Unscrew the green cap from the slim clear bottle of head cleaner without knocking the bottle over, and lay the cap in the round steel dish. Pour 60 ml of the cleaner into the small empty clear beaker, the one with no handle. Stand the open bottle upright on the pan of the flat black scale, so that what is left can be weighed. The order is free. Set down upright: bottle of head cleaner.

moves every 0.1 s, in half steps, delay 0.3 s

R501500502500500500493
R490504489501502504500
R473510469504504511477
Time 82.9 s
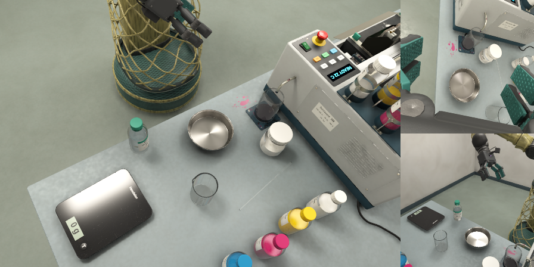C561 R513625392574567508532476408112e360564429

R457518447505508521500
R443526433507512533473e527456504
R440532427508516542500e542440500
R440534427506520544474e561426499
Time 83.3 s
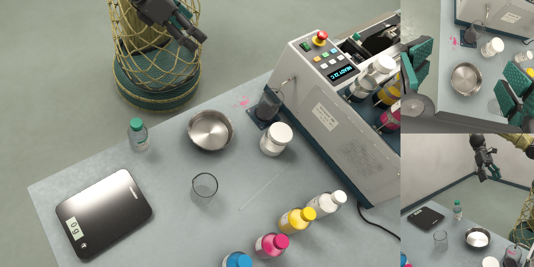C561 R507627385568573508531481407088e361561429

R441536431505522547500e575418498
R442538435505524547490e587422496
R444544434503524547500e596430491
R443552433499524547500e604442484
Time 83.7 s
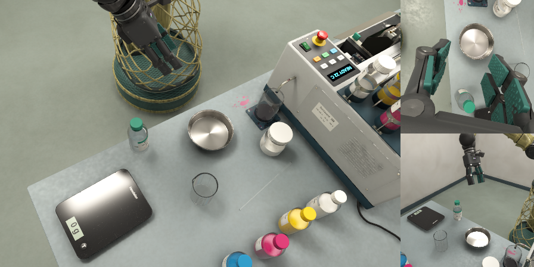C561 R494635369543590505521495402051e372548429

R447562438498522543500e602458478
R455570448498518537500e594476472
R469566464498512524500e573492473
R483556482498506513500e544502481
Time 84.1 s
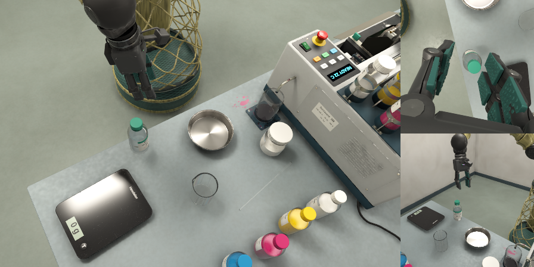C561 R481646355512599502504501400046e393536426

R494536496e521506489
Re509502495
R501500502498500501500
hold
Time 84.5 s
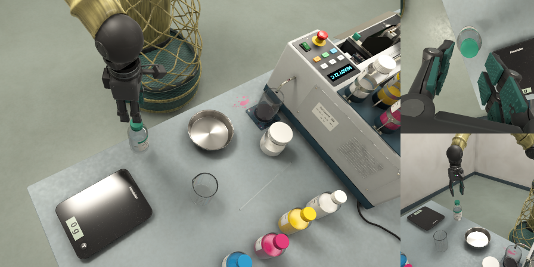C561 R476659350501600501498501400046e403537421

R501500502498500501474
R502504499500508500500
R504510499500520500500
R504514501500528500500e520498496
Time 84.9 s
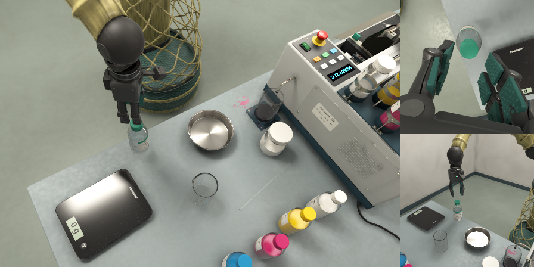C561 R477659350500600500498500400046e404536421

R505516503500532500500e520498496
R504520501500534500500e526496495
R506522500500534500500e539488497
R504526501500526500500e551484500
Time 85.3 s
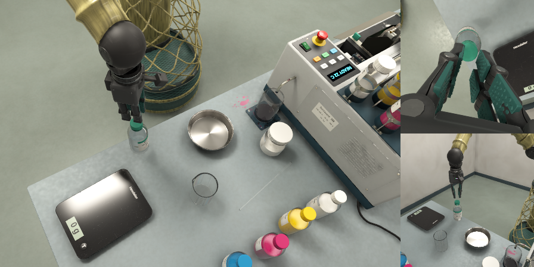C561 R477662350500600500479500402020e408535420

R503530501500512500500e552486499
R501530502500504500500e543494496
R500524500e532496495
R500516500
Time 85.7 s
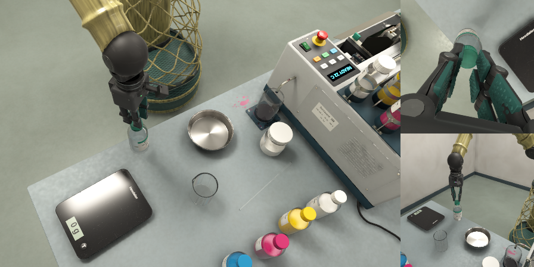C561 R478668350500600500461500408020e418533420

hold
hold
R500518500
R499526503
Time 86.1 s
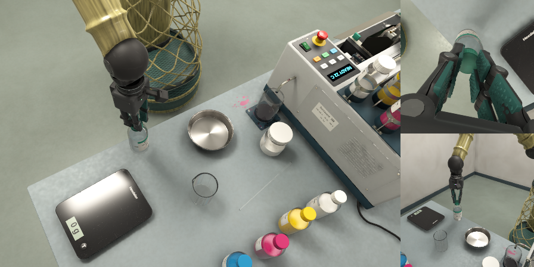C561 R478670350500600500461500408020e422532420

R499532503
R499538503
R499542503
R498546501
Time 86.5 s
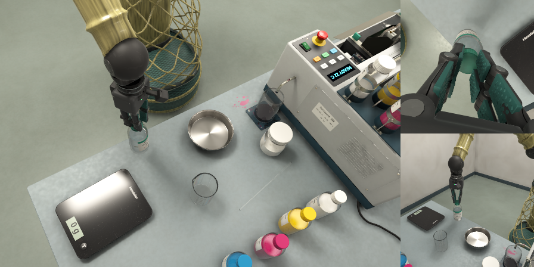C561 R478670350500600499461499408021e423532420

R498548501503490501497
R498550501503478501500
R496550501504462499496e473538477
R497550503504446499509e460544475
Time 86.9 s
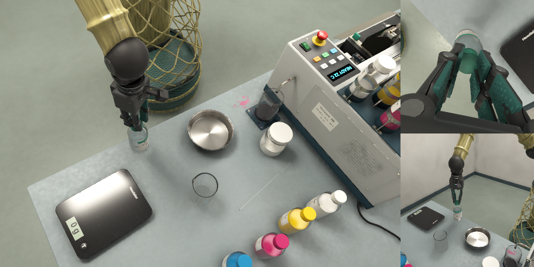C561 R478670350500600498463498407021e423532419

R495550504503422501500e451552472
R495550504503400501500e444560470
R494550502504390501500e441564469
R494548502504388501500e444566470
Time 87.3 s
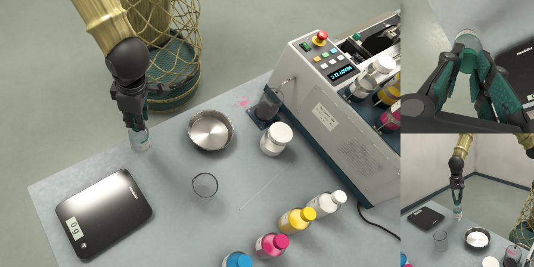C561 R478670350500600498502498400021e415536418

R496548501504388501500e449566473
R497546503503388501500e456564477
R497546503503388501500e461562477
R497546503503390501500e465562478
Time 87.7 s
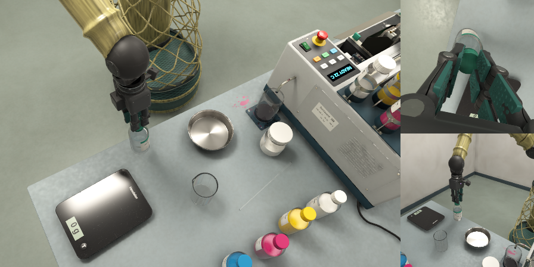C561 R478670350500600498575499434021e402546415

R497546503503392501500e470556480
R497544503503392501500e475552483
R497544503503394503500e478550484
R497544503503394501500e480548486
